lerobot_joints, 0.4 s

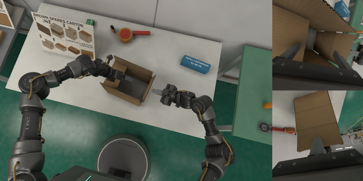R joints 49 33 -53 83 -57 5 40, 584 -98 257, 16 81 -57, -98 19 0, 0. L joints 78 28 -99 76 -41 12 -47, 622 99 241, 12 -59 -80, -15 -81 57, 110. Torso joints 914. Base. Camera 345 -49 1271, 21 5 -98, 24 -97 0
{"right_j1.pos": 49.4, "right_j2.pos": 32.6, "right_j3.pos": -52.9, "right_j4.pos": 82.6, "right_j5.pos": -56.9, "right_j6.pos": 5.3, "right_j7.pos": 40.4, "right_grip.pos": 0, "left_j1.pos": 78.1, "left_j2.pos": 27.6, "left_j3.pos": -99.1, "left_j4.pos": 76.2, "left_j5.pos": -41.2, "left_j6.pos": 11.8, "left_j7.pos": -46.8, "left_grip.pos": 100, "t1.pos": 914.1, "forward.pos": 0.0, "left.pos": 0.0, "turn_left.pos": 0.0}

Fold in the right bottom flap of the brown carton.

{"right_j1.pos": 51.9, "right_j2.pos": 28.6, "right_j3.pos": -53.8, "right_j4.pos": 80.5, "right_j5.pos": -57.7, "right_j6.pos": 3.9, "right_j7.pos": 41.4, "right_grip.pos": 0, "left_j1.pos": 77.5, "left_j2.pos": 28.1, "left_j3.pos": -98.8, "left_j4.pos": 77.5, "left_j5.pos": -41.0, "left_j6.pos": 10.5, "left_j7.pos": -45.5, "left_grip.pos": 100, "t1.pos": 914.0, "forward.pos": 0.0, "left.pos": 0.0, "turn_left.pos": 0.0}
